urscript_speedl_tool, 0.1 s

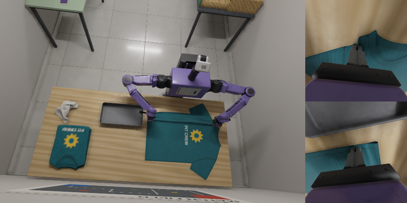R 132 1663 491, 1 100 0, 5 0 100, 4. L 751 1663 455, 0 100 0, -6 0 -100, 4. Base. Camera 2479, 9 92 37, 100 -10 0

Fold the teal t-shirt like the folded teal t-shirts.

speedl(in_tool([0.001, -0.033, -0.111, 0.00, 0.00, 0.00]), a=5) # right
rq_move(255) # right
speedl(in_tool([0.000, 0.032, -0.105, 0.00, 0.00, 0.00]), a=5) # left
rq_move(255) # left
set_base([0.000, 0.000, 0.00])
